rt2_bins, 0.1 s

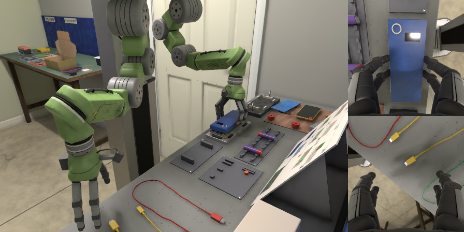R 220 -570 82, 3 2 -100, 58 -82 0, 126, tips 18 -74 147, 18 74 147, -18 74 147, -18 -74 147. L 359 59 55, 0 -19 -98, -98 19 -3, 68, tips 18 43 147, 18 -40 146, -18 -40 146, -18 43 147. Base. Camera 638 -876 537, -46 77 -44, 87 50 -3

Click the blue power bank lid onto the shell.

0 128 128 128 128 128 128 0 128 128 128 128 128 128 128 128 128 128 128 128 128 128 126 127 126 127 149 128 128 128 128 128 128 128 128 128 128 128 128 128 128 128
